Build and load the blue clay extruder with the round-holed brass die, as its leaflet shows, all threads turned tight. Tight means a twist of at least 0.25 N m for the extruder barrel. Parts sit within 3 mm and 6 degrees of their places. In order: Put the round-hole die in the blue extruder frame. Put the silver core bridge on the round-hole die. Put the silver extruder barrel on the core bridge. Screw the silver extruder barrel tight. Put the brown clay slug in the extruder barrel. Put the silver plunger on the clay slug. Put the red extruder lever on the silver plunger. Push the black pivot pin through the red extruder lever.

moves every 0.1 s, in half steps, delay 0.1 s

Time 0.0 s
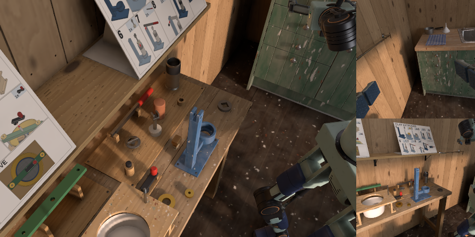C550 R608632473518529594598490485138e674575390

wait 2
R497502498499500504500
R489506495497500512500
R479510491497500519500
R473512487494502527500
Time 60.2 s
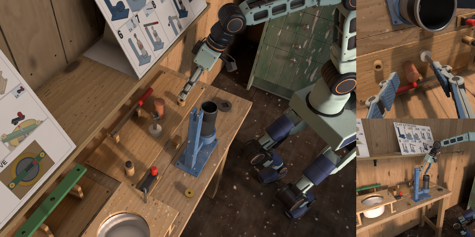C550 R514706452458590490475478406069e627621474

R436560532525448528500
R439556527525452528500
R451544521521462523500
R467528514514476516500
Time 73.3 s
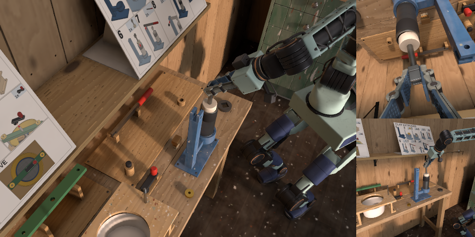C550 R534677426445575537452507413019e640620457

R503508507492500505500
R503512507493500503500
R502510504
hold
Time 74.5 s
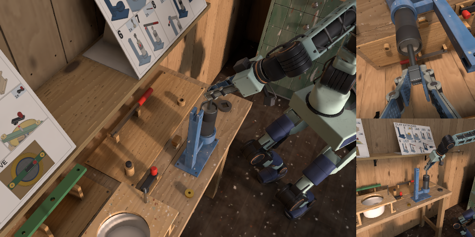C550 R535685428442575532452500413019e643619460

hold
R502502501
R500502500
hold
R500502500500500500522
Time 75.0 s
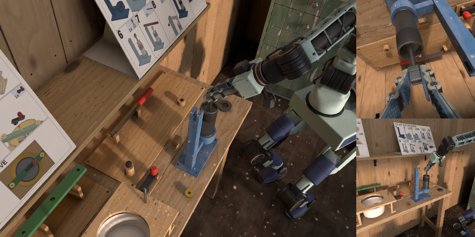C550 R535686428442575532452500412019e643619461

hold
hold
hold
hold
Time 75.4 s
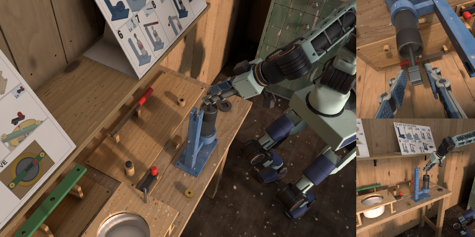C550 R535686428442575532452500412042e643619461

hold
R500498500
R504480498498502499500
R502460501494504501500
R475456524479508503500
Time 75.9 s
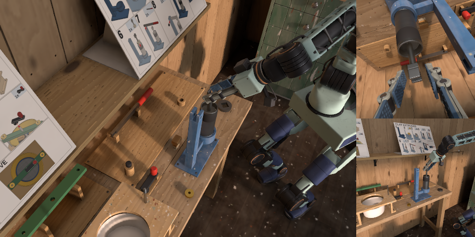C550 R536682428442575531450498413042e643618462

R443466551462516507492
R426482566450522508500
R426500566445524507500
R441516562445524505500
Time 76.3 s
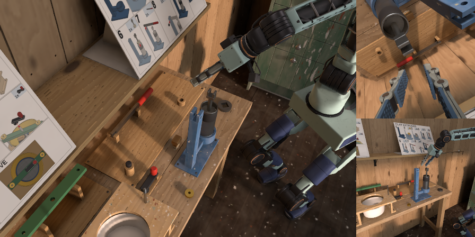C550 R522678440442581513439469427034e642618466

R458534554446526503500
R483558541445526500500
R505580532444526497500
R526592522449524493500
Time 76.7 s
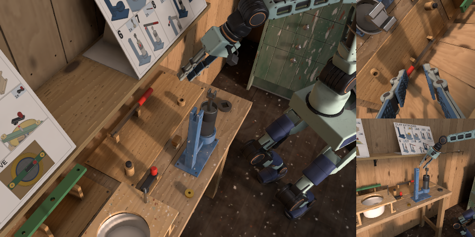C550 R517690449443582491427445458034e642618471

R539598509457520493500
R540604497461518491500
R536606492460520488500
R513602492458520484500
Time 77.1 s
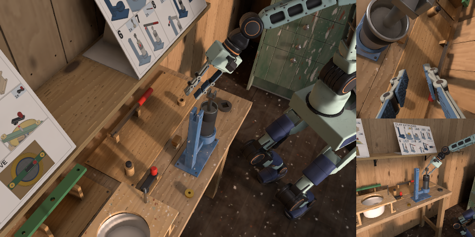C550 R525712449446580474420442488034e642618472

R489598491455522481500
R452580490454522479500
R420560491454520479500
R400540492458518480500
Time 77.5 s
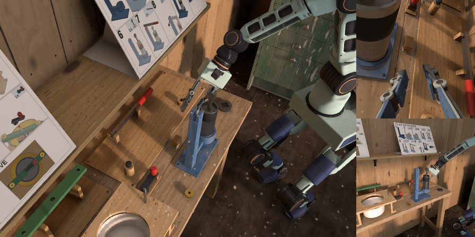C550 R516729448452576455412456519034e620625469

R393524492463516480500
R390510493469514482500
R388504496473512483500
R389498495475510484500
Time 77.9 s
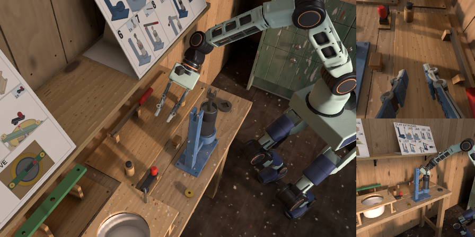C550 R493733447458571443410476536034e596640470

R387494494475510484500
R391492496477510485500
R400492497480510487500
R418494497482508491500
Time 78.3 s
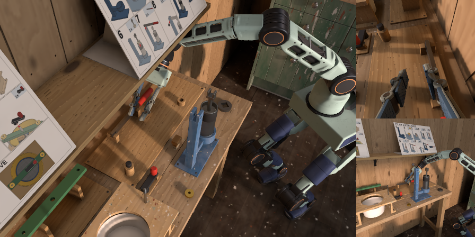C550 R472732446463566435410493544034e582656473

R443494496487506494500
R469494496
R489498498497502501500
hold
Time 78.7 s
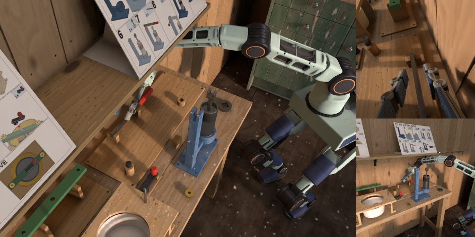C550 R462732446464563432412500547034e573673478

hold
hold
R501498498
R502504497
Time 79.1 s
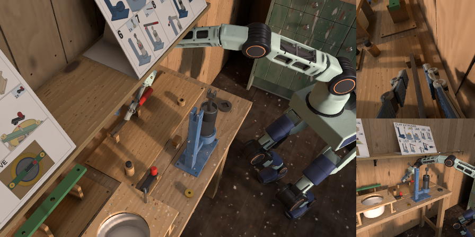C550 R462732446463563432412500547034e573673478

R502518494
R503530492
R502536497
R501534498
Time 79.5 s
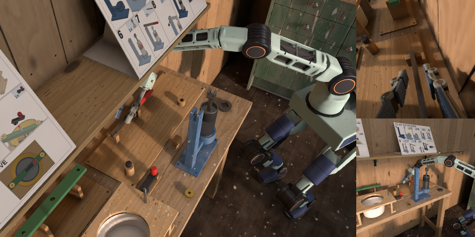C550 R463736444463563431412500547034e573673478

R500528500
R500518500
R501508503
hold
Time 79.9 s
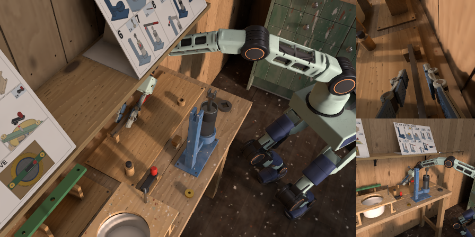C550 R463741444463563431412500547034e572675478

hold
R500500500500500500466
hold
hold
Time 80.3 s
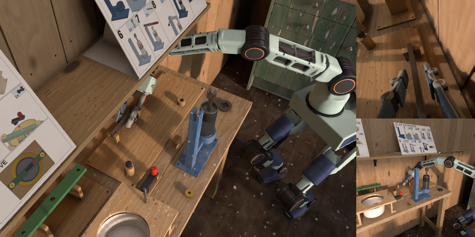C550 R463741445463563431412500547025e572675478

hold
hold
hold
hold
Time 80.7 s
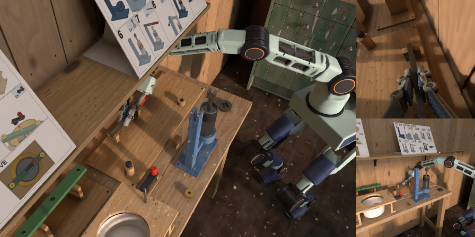C550 R463741445463563431412500547010e572675478

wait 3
R500490500
R500480500
R500470500
R504470498
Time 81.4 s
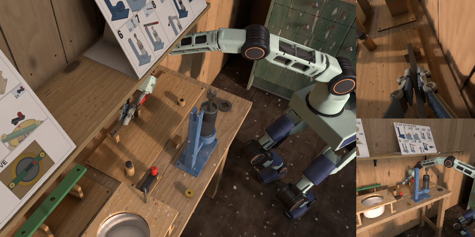C550 R463738445463563431412500547009e573674478

R525474495502500501500
R550476489502500504500e538422475
R579476482501500506500e556398469
R599478476502500504500
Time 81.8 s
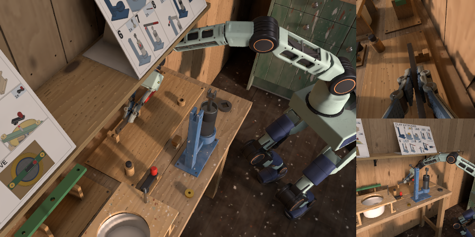C550 R473734442461562432412497548009e580658474

R607474474504498505500
R607466474504498505500
R597452475502498504500
R590438475501498506500
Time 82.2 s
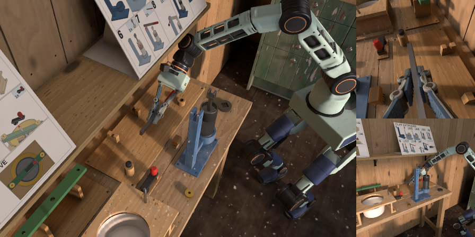C550 R495727437457560433413492549009e598638471

R576422475503496507500
R562410478503498507500
R542398482503498507500
R527392484501498506500
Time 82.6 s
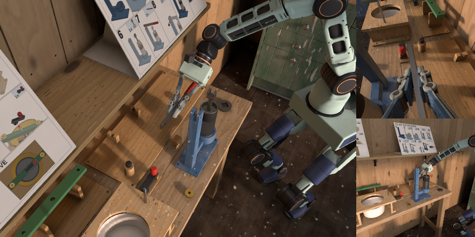C550 R509708433454559434413486548009e618625471

R517388485501498506500
R515388484502500508500
R527392477502500511500
R541404470502500511500
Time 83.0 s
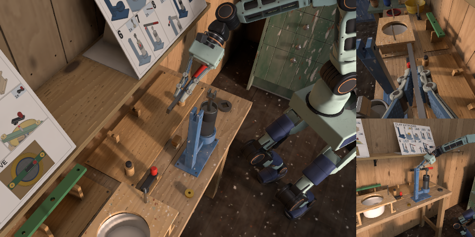C550 R513685429450557435414480548009e632620472

R559430460503500514500
R571458453503500514500
R563482462502500511500
R545496474504498505500
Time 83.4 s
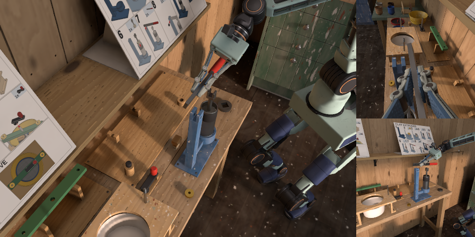C550 R527675420444553436417471548009e650616476

R522500488502498501500
R508500495
hold
hold
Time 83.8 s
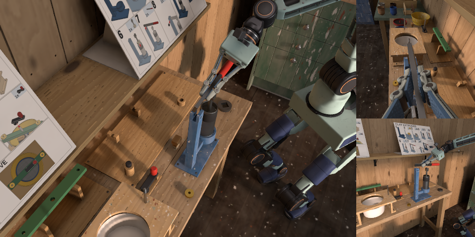C550 R530675418444553436417470547009e653616477

R500510500
R501522498
R504522498
R504516501502502501500
R504506501
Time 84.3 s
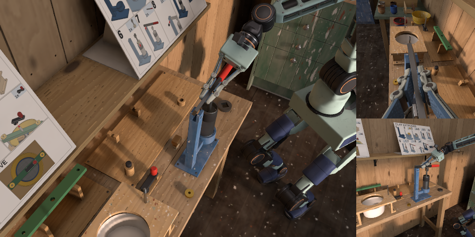C550 R530679418444553436417470547009e652616476

R503506499501500498500
R500504500497498491500
R499504502492498483500
R497506501489498476500
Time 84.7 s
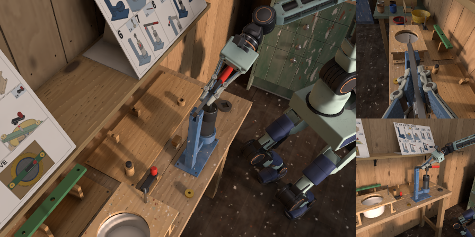C550 R530680418447554435416474548009e650616476

R497510501490498472500
R496516502494498470500
R497518501498500470500
R497516501503500481500
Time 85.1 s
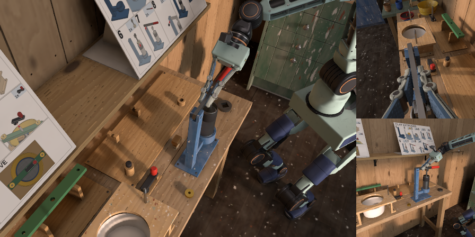C550 R529683418458559431412493547009e643617474

R497514501505500492500
R500508500
R500506500
R500506500500500500500
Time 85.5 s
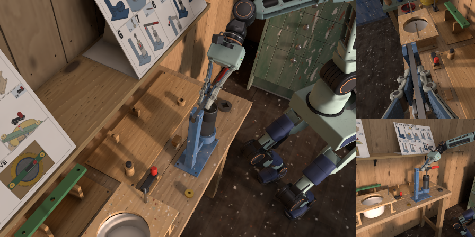C550 R529684418464563432412500547009e639618472

hold
hold
R502502504
R502500504500500500520
R502498504
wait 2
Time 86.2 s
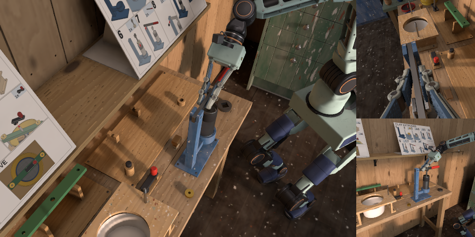C550 R530684419464563432412500547027e640618473

R500498500
R500478500
R498456499503498502500
R496444495512488515500
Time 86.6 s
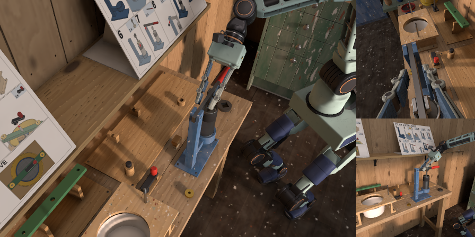C550 R530682419464563432412500547030e640618473

R490446489525476528500
R485458486535466542500
R482472484542458549516
R480480482546456551500
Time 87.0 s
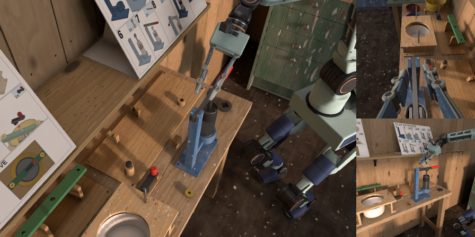C550 R528671417462567437408476531030e642617473

R478484479546454551500
R477486480547454549500
R476488482549452546500
R477492480548452543500
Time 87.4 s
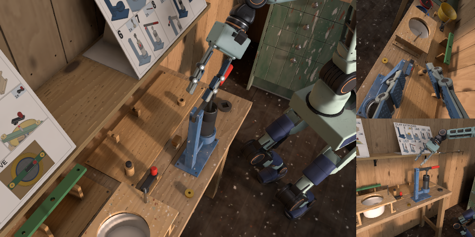C550 R522667412455572448425437479046e639618470

R473496480549452542500
R472500477552450541500
R470504476553450539500
R468508477554450535500
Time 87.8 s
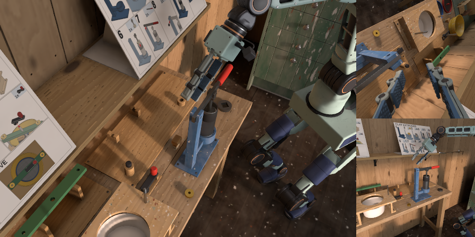C550 R517666408450575457457435437046e636619467

R466512475555448533500
R463518476556448531500
R461524475555448529500
R460530474556448527500
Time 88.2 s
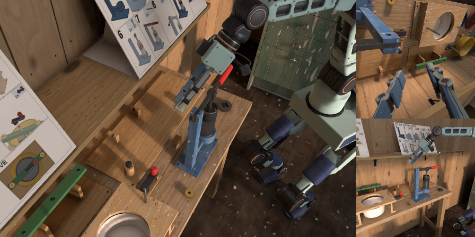C550 R509670403445578469508468405046e626623459

R459534476559448524500
R459538476560448522500
R459544476559446519500
R458546480560446518500
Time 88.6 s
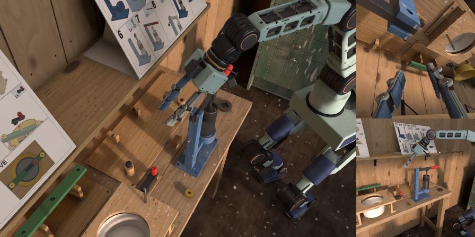C550 R500677397442579481547514413046e617629452

R460548484561448516500
R465552484561448513500
R465554487561446509500
R467554493562446507500
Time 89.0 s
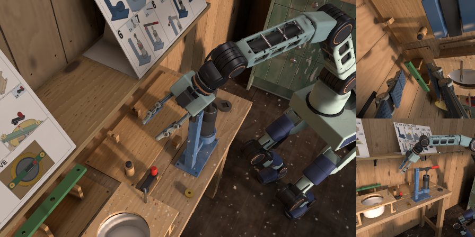C550 R492688394439579494572552453046e608637444

R468558494563446505500
R473558494563448503500
R472560496562448500500
R472562499563448495500
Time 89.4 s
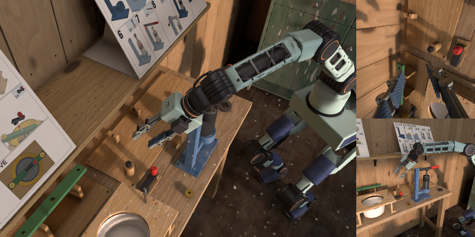C550 R485700392437577506577562512046e601647438

R476562501564448494500
R477562502565448492500
R479562503563450491500
R480564506560452489500
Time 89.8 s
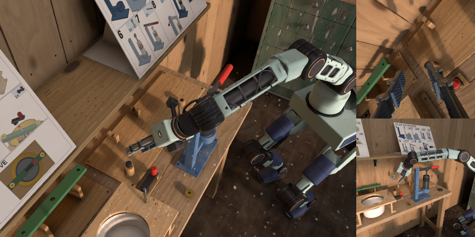C550 R480714393437575518564538566046e594659431

R480558506557456489500
R485544505546466492500
R489532502530476494500
R494514501514486497500
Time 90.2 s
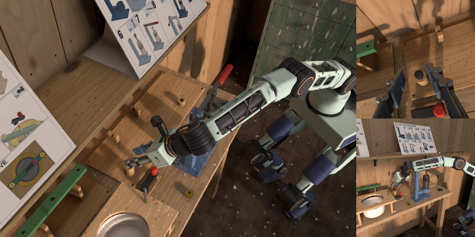C550 R476725393436571528543504590046e591669427

hold
hold
hold
R493516503
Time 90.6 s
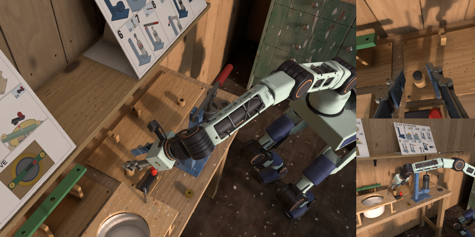C550 R476726394435571528539500592046e591668428

R487532506
R484536506
R487526506
R493514503
